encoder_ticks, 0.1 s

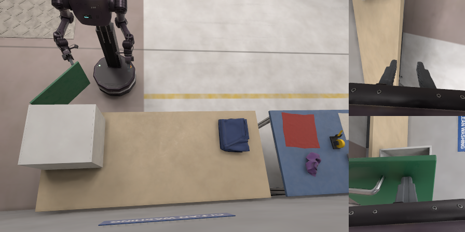R joints -25 9 9 132 -37 -24 -68, 483 -148 1129, 86 44 -26, 23 12 97, 0. L joints -21 -9 19 134 -31 -66 -76, 448 278 1054, 69 3 -72, -72 -3 -69, 40. Torso joints 880. Base. Camera 1432 475 2686, -33 11 -94, 2 99 10
1769,2153,2152,3550,1627,1780,1270,0,1804,1947,2268,3576,1696,1300,1186,40,880,0,0,2048

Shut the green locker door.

1831,2129,2082,3509,1673,1730,1223,0,1804,1946,2269,3576,1694,1300,1186,40,880,0,0,2048
